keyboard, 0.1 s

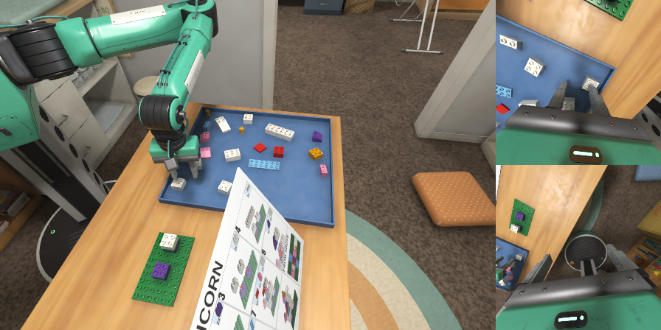R -505 296 137, 0 100 0, -87 0 -49, 110. L -191 543 428, 0 100 0, -100 0 -4, 46. Base. Camera 1398, -2 77 64, 100 3 0

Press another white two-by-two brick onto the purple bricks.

L> d2 f3 w21 q1
